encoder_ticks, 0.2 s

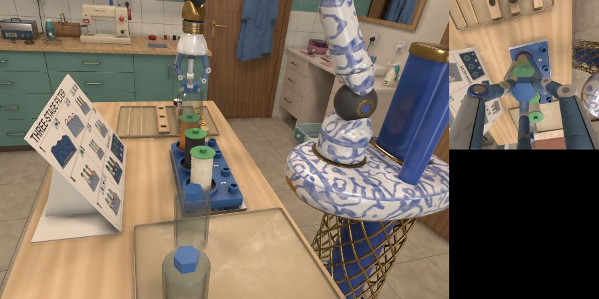R joints 6 23 -29 88 12 71 -173, 478 -221 269, 0 0 -100, -72 69 0, 30, tips 0 -24 145, 20 11 145, -19 11 145. Torso joints 591. Base. Camera 648 661 552, -28 -83 -49, -96 27 9
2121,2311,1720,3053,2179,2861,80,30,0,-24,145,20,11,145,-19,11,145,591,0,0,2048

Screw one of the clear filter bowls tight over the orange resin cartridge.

2157,2323,1772,3097,2169,2797,86,15,0,-1,133,-8,-7,126,9,-5,127,592,0,0,2048
